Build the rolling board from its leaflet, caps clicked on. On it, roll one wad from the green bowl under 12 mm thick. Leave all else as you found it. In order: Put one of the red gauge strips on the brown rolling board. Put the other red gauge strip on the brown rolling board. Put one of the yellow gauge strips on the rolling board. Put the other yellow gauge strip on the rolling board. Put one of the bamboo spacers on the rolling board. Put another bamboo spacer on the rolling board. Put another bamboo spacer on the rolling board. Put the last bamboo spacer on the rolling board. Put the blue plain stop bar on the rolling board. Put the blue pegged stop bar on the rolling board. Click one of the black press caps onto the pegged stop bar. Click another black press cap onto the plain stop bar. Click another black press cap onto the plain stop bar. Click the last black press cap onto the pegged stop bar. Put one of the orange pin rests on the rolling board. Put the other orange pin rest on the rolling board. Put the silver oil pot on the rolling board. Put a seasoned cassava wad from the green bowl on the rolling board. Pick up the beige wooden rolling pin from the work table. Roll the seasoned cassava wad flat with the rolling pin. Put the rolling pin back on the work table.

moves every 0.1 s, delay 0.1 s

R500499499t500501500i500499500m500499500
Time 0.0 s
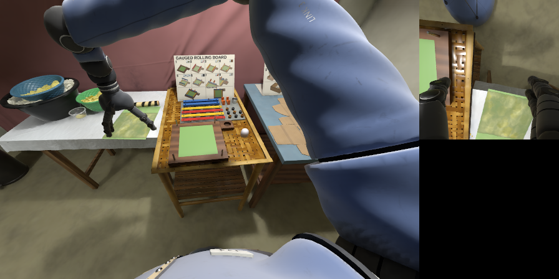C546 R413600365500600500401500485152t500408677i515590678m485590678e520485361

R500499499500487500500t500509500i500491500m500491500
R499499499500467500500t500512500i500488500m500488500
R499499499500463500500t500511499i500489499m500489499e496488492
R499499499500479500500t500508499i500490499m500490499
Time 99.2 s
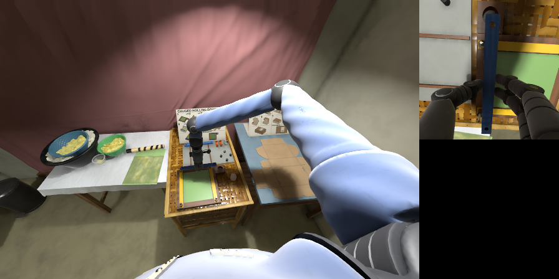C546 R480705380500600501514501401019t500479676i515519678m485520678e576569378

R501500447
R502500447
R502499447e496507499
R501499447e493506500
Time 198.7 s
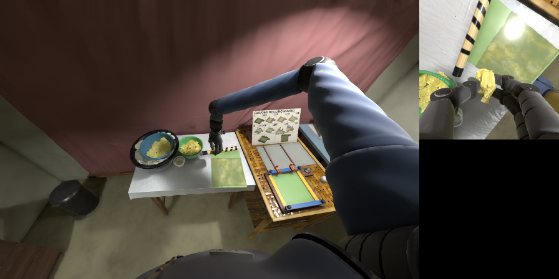C546 R514692407500600501552501415013t500477677i515512678m485512678e599545374

R549498478499505499500e546497483
R549498479499504500500e550506479
R549501477499504500500
R550499477500505499500
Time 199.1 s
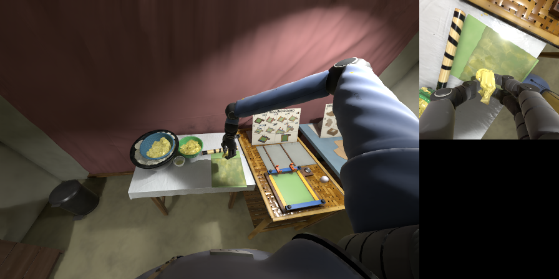C546 R533693399500600500547500412013t500477677i515512678m485512678e615546367

R549498478500505499500e550507471
R549499477500505500500e548508469
R549499478500505500500e546502467
R549499478499504499500e545509465
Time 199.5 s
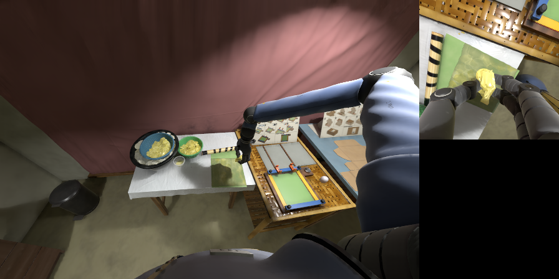C546 R557693388500600501539501408013t500477677i515512678m485512678e641549351

R549499477499504499500e547517459
R550498477500505500500e545508457
R549499478500505500500e540503458
R549498478500504499500e538501458
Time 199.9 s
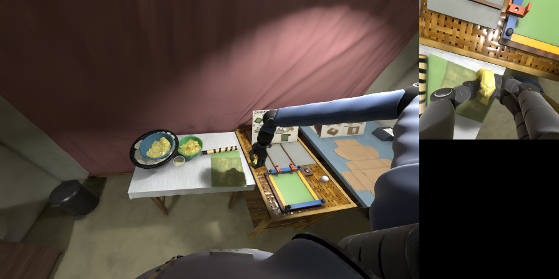C546 R578693379500600501533501406013t500477677i515512678m485512678e660552333

R549499477499504499500e535502457
R549499477499505500500e534501454
R549499477500505500500
R549499478500505499500
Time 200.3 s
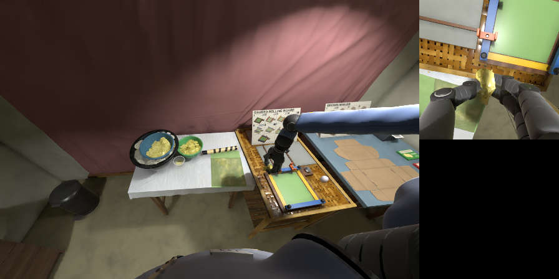C546 R599693370499600500526500404013t500477677i515512678m485512678e674552312

R550499478500505499500e527509448
R549498478500504499500e525508448
R550499477500504500500
R548500478500505500500
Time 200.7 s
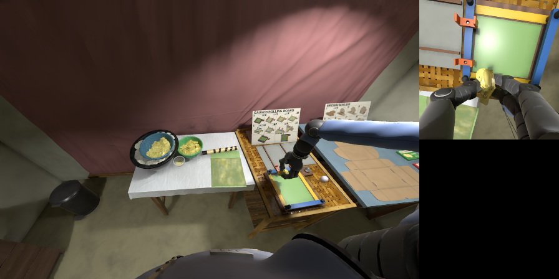C546 R621693361500600500520500402013t500477677i515512678m485512678e685555290

R546505478500505499500
R536518483500503499500
R524531489500502499500
R511538495m500498500
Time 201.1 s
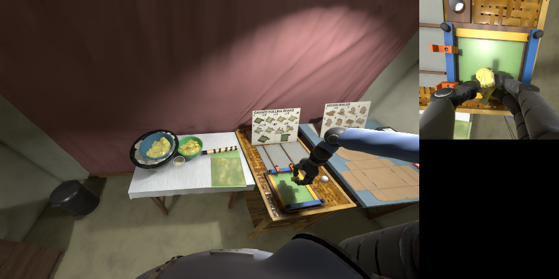C546 R637701354500600500515500401012t500477677i515512678m485512678e688556279

R503539498
R500530499i500497499
R499520499t500503499m500498499
R499514498
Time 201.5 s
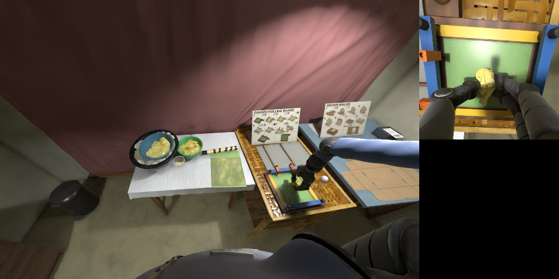C546 R638715353501600499514499401012t500477677i515512678m485511678e686559285

R499512498
R499507499t500499499i500504500m500505500
Rt500492500i500515501m500516501
Rt500487500i500522500m500522500
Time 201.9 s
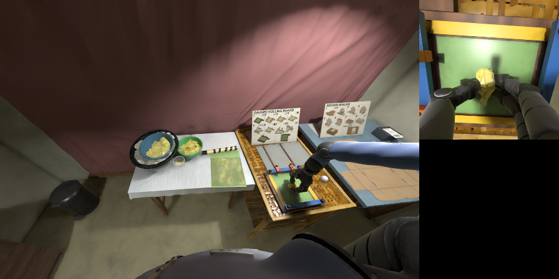C546 R638719353501600500514500401018t500475676i515516678m485516678e685560287

Rm500519500
Ri500511500m500511500
hold
hold
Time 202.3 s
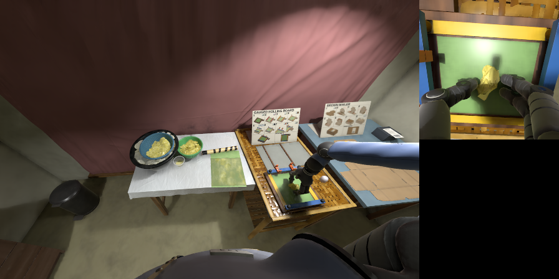C546 R638719353501600500514500401048t500464676i515534678m485534678e685560287

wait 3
R499486498
R499473498
R497459499500500501500
R493452503
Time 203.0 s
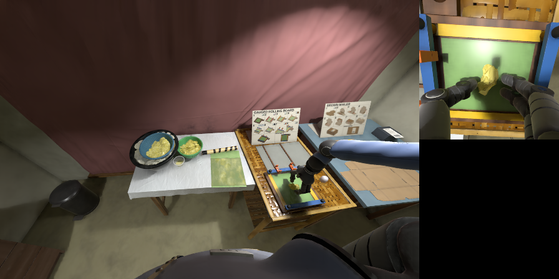C546 R638711353500600500514500401048t500464676i515534678m485534678e687558280

R480461512
R466475523
R457488531
R454496533
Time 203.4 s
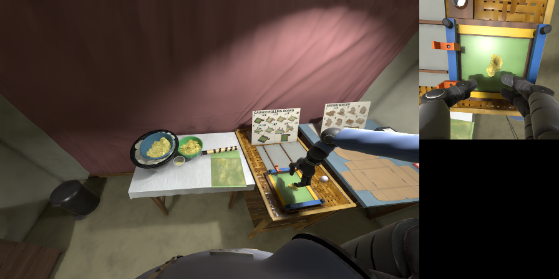C546 R628697361499600501514501401048t500464676i515534678m485534678e685557290

R454499532500499500500e478503551
R455498530e475502550
R455497530e475501547
R454498530e471503548
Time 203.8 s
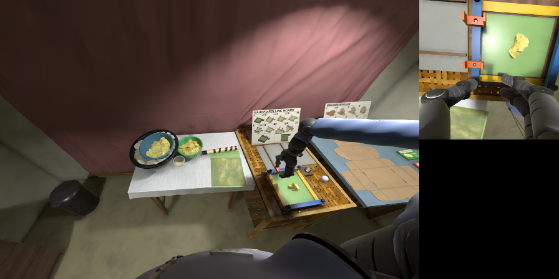C546 R609697374500600500515500401048t500464676i515534678m485534678e675558310

R454498531
R454498532
R455499531500499500500
R455498530
